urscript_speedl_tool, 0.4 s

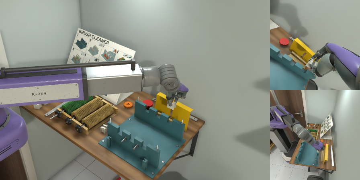R 199 763 972, 0 100 0, 60 0 80, 15, tips 15 33 121, 24 62 123, 7 63 122, -8 29 64, -17 31 56. Base. Camera 955, 3 59 81, 100 -5 0

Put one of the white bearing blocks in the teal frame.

speedl(in_tool([-0.012, -0.006, 0.089, 0.00, 0.01, 0.03]), a=5)
rq_move(254)
set_thumb([-0.002, -0.002, 0.000])
set_index([0.000, 0.000, 0.000])
set_middle([0.000, 0.000, 0.000])
set_ring([0.001, -0.001, -0.003])
set_little([0.000, 0.000, 0.000])
set_base([0.000, 0.000, 0.000])
